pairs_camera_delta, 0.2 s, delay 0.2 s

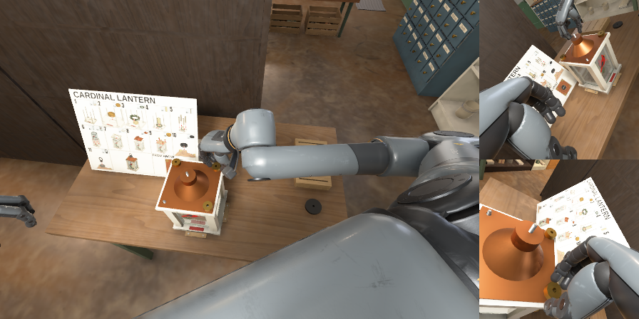R -63 13 612, 1 54 84, -84 -46 31, 23, tips 17 26 124, 25 66 126, 6 65 125, -14 42 56. L -434 137 418, 0 54 84, -60 67 -44, 45, tips 17 -16 123, 26 -77 125, 6 -77 125, -13 -40 66. Base. Head -23 57. Camera 1594, 0 -54 -84

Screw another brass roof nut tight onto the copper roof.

R: position x=+1 y=+0 z=-2 rotation rx=-0.4 ry=-25.3 rz=-39.4 grip=+7 thumb thumb_x=+0 thumb_y=-2 thumb_z=+0 index index_x=+0 index_y=+5 index_z=-1 middle middle_x=+0 middle_y=+5 middle_z=+0 ring ring_x=+0 ring_y=-2 ring_z=+9 | L: position x=-2 y=+1 z=+0 rotation rx=+0.0 ry=+0.0 rz=+0.0 thumb thumb_x=+0 thumb_y=+0 thumb_z=+0 index index_x=+1 index_y=+0 index_z=+0 middle middle_x=+0 middle_y=+0 middle_z=+0 ring ring_x=+0 ring_y=+0 ring_z=+0 | base forward=+0 left=+0 turn_left=+0.0
